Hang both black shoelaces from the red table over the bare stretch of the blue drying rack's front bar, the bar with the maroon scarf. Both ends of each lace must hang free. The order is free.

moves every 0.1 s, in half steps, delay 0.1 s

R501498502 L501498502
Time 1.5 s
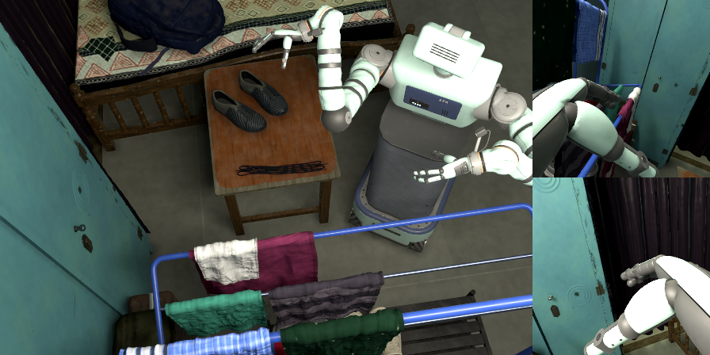C562 R481816519447550432416478549081t513490603i518589604m503590605e530851488 L588840437430550552565514574081t513510603i518411604m503411605e693866427

Rm500499500
Ri498500500m500484499
Ri496500500m500463488
Ri496500500m501453468
Ri497500500m502465463
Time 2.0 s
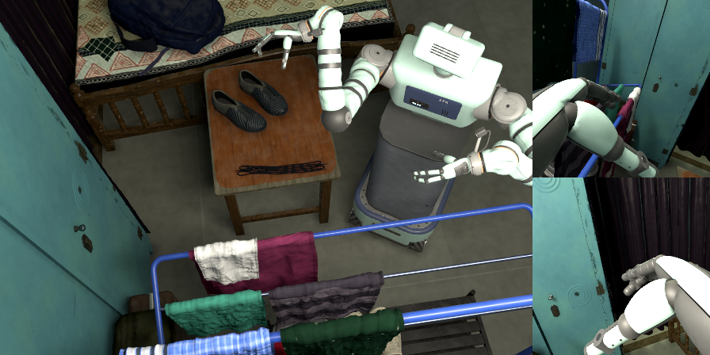C562 R481816519447550432416478549073t513490603i515589604m503561599e530851488 L588840437430550552565514574081t513510603i518411604m503411605e693866427

Rm501485473
hold
Rm500499494
L501496504
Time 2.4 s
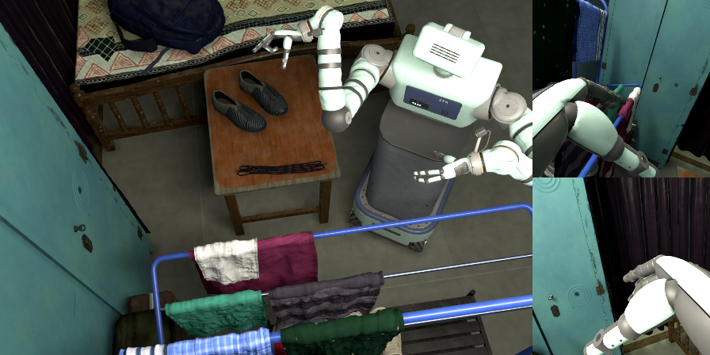C562 R481816519447550432416478549061t513490603i513589604m505537566e530851488 L588840437430550552565514574081t513510603i518411604m503411605e693866427

R497502503503500501500t500506501i500495501 L510492503500498500500
R493510503507498502500t500509500i500490498 L525488499500496500500
R486522503516498502500t500512495i500488493 L543482496500494500500
R480534503524498506500t500513488i500487486 L561476496500492500500
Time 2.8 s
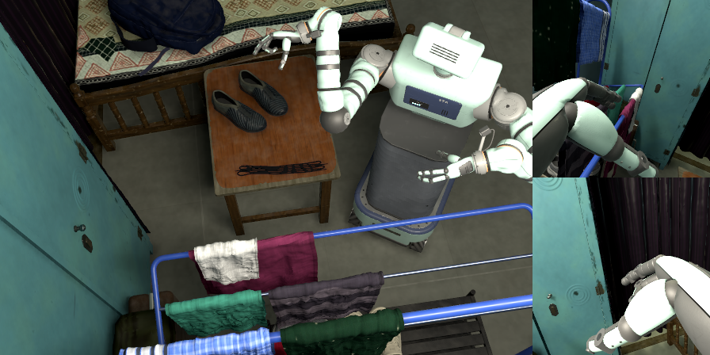C562 R480818519447553434416475547049t513497604i513580604m505536563e529852488 L592838436429549550564514576081t513510603i518411604m503411605e696865428

R473544502528496506500t500511487i500489489 L571474494500490500500
R468550502533494507500t500511491i500490494 L573470495500490500500
R466552500535494508500t501511496i501490499 L574470497500490500500
R464554501535494508500t501510499i502488500e468584523 L573470500500490500500e558488544
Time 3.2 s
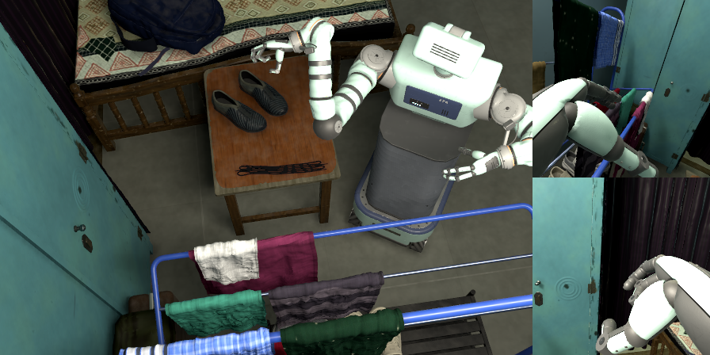C562 R473829519446564446416460537027t513512591i513565592m505536563e524863489 L607833435425549545557514581081t513510603i518411604m503411605e710862436

R464554501535494508500t501511500i501490500 L574470502499490498500e552488544
R467556502535496508500i501495500 L573470506499490498500e546496542
R467556502535496508500i500497500 L572470509500490500500
R466554500533494509500t500499500 L572470509500490500500
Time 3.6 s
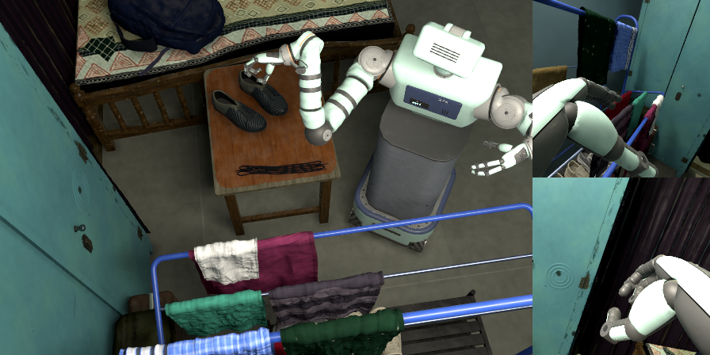C562 R465842519443573463418447521010t514524591i515555592m505536563e517882495 L623827435422549538550514585081t513510603i518411604m503411605e722859446

R467556498533494507500t500499498i501492497m500500498 L561474508500490500500
R468558500534494506500t500499500i500499500m500501500 L543480507500494500500
R468558502535492508500t500502499i500498499 L526488505
R470560501535490508500t500502500i499503501m500500501e495586575 L510494503500498500500
